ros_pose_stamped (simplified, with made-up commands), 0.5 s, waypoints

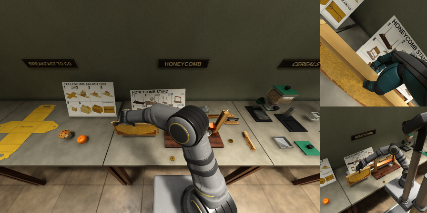R 462 321 193, 0 0 -100, 100 -1 0, 22, tips 13 23 104, 20 57 105, 5 58 105. Base. Head 0 45. Camera 22 160 784, 71 0 -71, 0 -100 0
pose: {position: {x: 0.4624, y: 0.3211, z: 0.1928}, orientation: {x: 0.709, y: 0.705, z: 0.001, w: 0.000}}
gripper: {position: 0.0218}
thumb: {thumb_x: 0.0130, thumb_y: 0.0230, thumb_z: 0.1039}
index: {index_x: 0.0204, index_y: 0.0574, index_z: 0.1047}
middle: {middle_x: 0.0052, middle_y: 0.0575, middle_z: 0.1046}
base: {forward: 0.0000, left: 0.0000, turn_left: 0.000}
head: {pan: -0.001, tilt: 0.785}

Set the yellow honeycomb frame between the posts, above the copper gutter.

pose: {position: {x: 0.4492, y: 0.2761, z: 0.3013}, orientation: {x: 0.708, y: 0.706, z: 0.001, w: 0.001}}
gripper: {position: 0.0069}
thumb: {thumb_x: 0.0168, thumb_y: 0.0530, thumb_z: 0.0909}
index: {index_x: 0.0181, index_y: 0.0421, index_z: 0.1001}
middle: {middle_x: 0.0046, middle_y: 0.0428, middle_z: 0.0987}
base: {forward: 0.0004, left: -0.0002, turn_left: 0.000}
head: {pan: -0.002, tilt: 0.784}
